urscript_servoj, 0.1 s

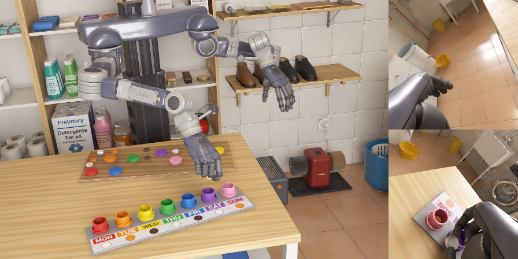R joints 22 92 -99 56 75 -52 37, 701 -133 49, 0 0 -100, 100 9 0, 8, tips 18 29 107, 18 61 109, 7 45 63, -10 42 56, -22 41 51. L joints 71 75 -70 116 61 -85 37, 463 279 112, 0 0 -100, -100 1 0, 96, tips 15 12 123, 21 -106 124, 4 -106 125, -13 -107 122, -28 -104 102. Torso joints 542. Base. Camera 1666 -649 691, -82 41 -40, 47 88 -7
servoj([0.3867, 1.5977, -1.7249, 0.9833, 1.3091, -0.9060, 0.6438]) # right
rq_move(232) # right
set_thumb([0.018, 0.029, 0.107]) # right
set_index([0.018, 0.061, 0.109]) # right
set_middle([0.007, 0.045, 0.063]) # right
set_ring([-0.010, 0.042, 0.056]) # right
set_little([-0.022, 0.041, 0.051]) # right
servoj([1.2448, 1.3040, -1.2290, 2.0319, 1.0619, -1.4815, 0.6428]) # left
rq_move(0) # left
set_thumb([0.015, 0.012, 0.123]) # left
set_index([0.021, -0.106, 0.124]) # left
set_middle([0.004, -0.106, 0.125]) # left
set_ring([-0.013, -0.107, 0.122]) # left
set_little([-0.028, -0.104, 0.102]) # left
set_torso([0.542])
set_base([0.000, 0.000, 0.0000])

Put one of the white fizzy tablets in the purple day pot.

servoj([0.3502, 1.5670, -1.6959, 0.8310, 1.3368, -0.8896, 0.5285]) # right
rq_move(255) # right
set_thumb([0.018, 0.032, 0.104]) # right
set_index([0.020, 0.052, 0.104]) # right
set_middle([0.007, 0.045, 0.062]) # right
set_little([-0.021, 0.041, 0.052]) # right
